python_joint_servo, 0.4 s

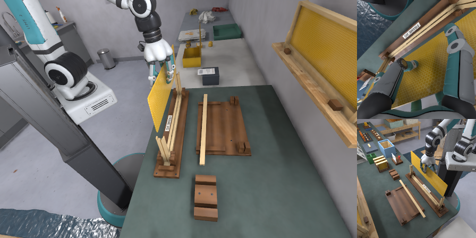R joints 49 -4 125 -3 54 4, 321 -310 1125, 3 -10 -99, 63 -77 10, 1, tips 0 -6 145, 89 -29 145, 6 7 147, -6 8 148, -90 -29 145. Torso joints 728. Base. Camera 4 -782 1445, 42 58 -69, 72 -68 -13
arm.servo_j([0.848, -0.072, 2.181, -0.046, 0.937, 0.064])
arm.gripper.move(0.001)
arm.move_thumb(0.000, -0.006, 0.145)
arm.move_index(0.089, -0.029, 0.145)
arm.move_middle(0.006, 0.007, 0.147)
arm.move_ring(-0.006, 0.008, 0.148)
arm.move_little(-0.090, -0.029, 0.145)
torso.move(0.728)
base.move(0.000, 0.000, 0.000)

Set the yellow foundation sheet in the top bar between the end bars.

arm.servo_j([0.849, -0.062, 2.230, -0.049, 0.847, 0.051])
arm.gripper.move(0.000)
arm.move_thumb(-0.001, 0.005, 0.137)
arm.move_middle(-0.004, -0.006, 0.137)
arm.move_ring(0.004, -0.003, 0.139)
